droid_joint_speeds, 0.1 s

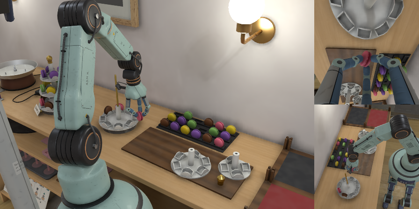R joints 73 21 114 5 37 39, 105 -452 958, -6 -12 -99, -41 -90 14, 23, tips 0 -18 147, 17 10 147, -17 10 146. Torso joints 263. Base. Camera -681 469 1656, 53 -70 -48, -80 -59 -1

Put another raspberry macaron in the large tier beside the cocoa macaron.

[-0.52, -0.18, 0.18, -0.14, 0.02, 1.00, 0.95, 0.000, 0.000, 0.000, 0.000, 0.000, 0.000, 0.000, 0.000, 0.000, 0.000, 0.000, 0.000, 0.00]
